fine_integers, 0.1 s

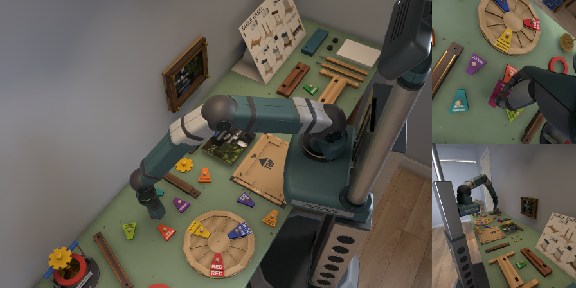R 589 226 87, 50 -34 -80, -65 46 -60, 0, tips 19 38 123, 18 60 109, 6 44 74. Base. Camera 128 846 1424, 19 -57 -80, -96 -27 -3
58933,22551,8677,-12520,24189,-8095,0,1862,3848,12349,1791,5991,10903,625,4367,7411,0,0,0

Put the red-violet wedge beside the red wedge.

52772,24433,8618,-11980,24691,-8254,0,1950,4487,12135,1797,5714,10771,618,4372,7407,7,0,-5
